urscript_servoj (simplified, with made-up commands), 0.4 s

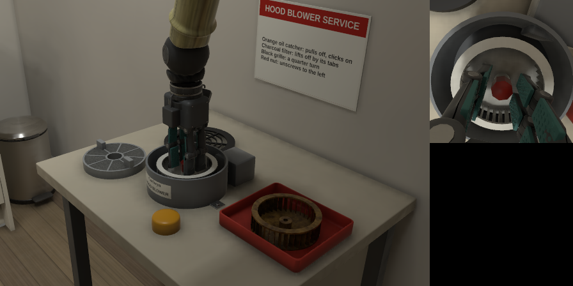R joints 109 16 21 98 113 28 72, 718 -172 63, 0 0 -100, -25 -97 0, 37. Torso joints 797. Camera 3 -684 532, 76 47 -44, 54 -84 2
servoj([1.8944, 0.2712, 0.3738, 1.7127, 1.9692, 0.4843, 1.2482])
rq_move(170)
set_torso([0.797])

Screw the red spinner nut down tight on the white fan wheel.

servoj([1.8488, 0.3660, 0.4862, 1.7138, 1.8162, 0.5878, 0.4610])
